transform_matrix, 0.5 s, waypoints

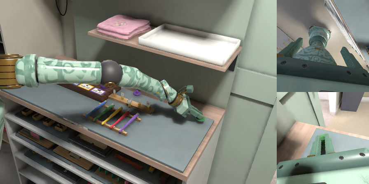R 191 -949 912, -13 -83 -55, -99 15 1, 12. L 349 -2 1213, 0 0 -100, 0 -100 0, 110. Base. Camera -735 -529 1609, 84 -13 -52, -12 -99 5
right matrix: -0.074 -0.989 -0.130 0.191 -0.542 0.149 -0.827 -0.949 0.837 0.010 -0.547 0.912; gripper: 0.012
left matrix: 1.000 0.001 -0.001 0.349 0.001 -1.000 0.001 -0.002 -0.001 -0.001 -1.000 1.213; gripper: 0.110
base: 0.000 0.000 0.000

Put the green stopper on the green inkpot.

right matrix: -0.025 -0.999 -0.038 0.291 -0.515 0.046 -0.856 -0.796 0.857 -0.002 -0.516 0.957; gripper: 0.000
left matrix: 1.000 0.001 0.000 0.349 0.001 -1.000 0.000 -0.002 0.000 0.000 -1.000 1.213
base: 0.000 0.000 0.001
